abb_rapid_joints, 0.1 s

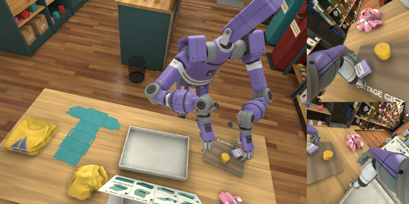R joints 63 53 -32 119 46 -89 41, 505 -239 157, 0 0 -100, 100 2 0, 65, tips 15 7 124, 21 87 126, 4 87 125, -12 88 122. L joints 71 14 -61 92 17 -87 60, 554 -6 35, 0 1 -100, -100 -3 0, 71, tips 15 -4 125, 21 -90 126, 4 -89 125, -12 -90 122. Torso joints 462. Base. Camera 890 -679 1042, -60 21 -77, 24 97 8
T_ROB_R: MoveAbsJ [63.3,53.0,-31.7,119.5,46.2,-88.7,41.0], vmax, fine, tool0;
T_ROB_R: g_MoveTo 65.5;
T_ROB_R: Set_thumb [15.1,6.9,124.4];
T_ROB_R: Set_index [20.9,87.4,125.5];
T_ROB_R: Set_middle [4.1,87.3,125.3];
T_ROB_R: Set_ring [-12.4,88.1,121.6];
T_ROB_L: MoveAbsJ [71.3,14.2,-60.9,92.0,16.9,-87.1,60.4], vmax, fine, tool0;
T_ROB_L: g_MoveTo 70.6;
T_ROB_L: Set_thumb [15.2,-4.1,124.7];
T_ROB_L: Set_index [21.0,-89.9,125.9];
T_ROB_L: Set_middle [4.1,-89.4,125.3];
T_ROB_L: Set_ring [-12.4,-90.3,121.6];
Set_torso [462.2];
Set_base [0.0,0.0,0.0];

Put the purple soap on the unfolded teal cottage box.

T_ROB_R: g_MoveTo 65.7;
T_ROB_R: Set_thumb [15.2,6.5,124.4];
T_ROB_R: Set_index [21.0,87.5,125.5];
T_ROB_R: Set_middle [4.0,87.9,125.3];
T_ROB_R: Set_ring [-12.4,87.9,121.6];
T_ROB_L: MoveAbsJ [70.6,14.2,-61.2,91.5,16.2,-86.1,60.7], vmax, fine, tool0;
T_ROB_L: g_MoveTo 71.0;
T_ROB_L: Set_thumb [15.3,-3.8,124.7];
T_ROB_L: Set_index [21.0,-90.1,125.9];
T_ROB_L: Set_middle [4.0,-89.3,125.3];
T_ROB_L: Set_ring [-12.5,-90.1,121.6];
Set_base [0.1,0.1,0.0];
